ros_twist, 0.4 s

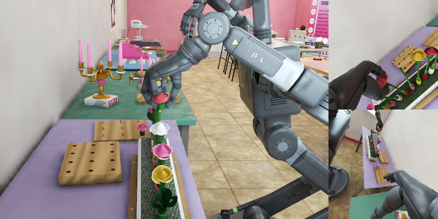R 289 -328 397, 0 0 -100, 50 86 0, 96, tips 15 -12 123, 21 106 124, 4 106 125, -13 107 122, -28 104 102. L 414 475 281, 6 -11 -99, -100 7 -7, 17, tips 15 -28 124, 24 -62 126, 6 -59 125, -10 -42 57, -22 -41 52. Base. Camera 385 1259 501, 2 -96 -29, -100 -3 3

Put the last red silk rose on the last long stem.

right_twist: {linear: {x: 0.000, y: -0.001, z: 0.000}, angular: {x: 0.00, y: 0.00, z: 0.00}}
right_gripper: {position: 0.096}
right_thumb: {thumb_x: 0.000, thumb_y: 0.000, thumb_z: 0.000}
right_index: {index_x: 0.000, index_y: 0.000, index_z: 0.000}
right_middle: {middle_x: 0.000, middle_y: 0.000, middle_z: 0.000}
right_ring: {ring_x: 0.000, ring_y: 0.000, ring_z: 0.000}
right_little: {little_x: 0.000, little_y: 0.000, little_z: 0.000}
left_twist: {linear: {x: 0.005, y: -0.003, z: 0.001}, angular: {x: 0.00, y: 0.00, z: 0.00}}
left_gripper: {position: 0.002}
left_thumb: {thumb_x: 0.000, thumb_y: 0.000, thumb_z: 0.000}
left_index: {index_x: 0.000, index_y: 0.000, index_z: 0.000}
left_middle: {middle_x: 0.000, middle_y: 0.000, middle_z: 0.000}
left_ring: {ring_x: 0.000, ring_y: 0.000, ring_z: 0.000}
left_little: {little_x: 0.000, little_y: 0.000, little_z: 0.000}
cmd_vel: {linear: {x: 0.000, y: 0.000}, angular: {z: 0.000}}
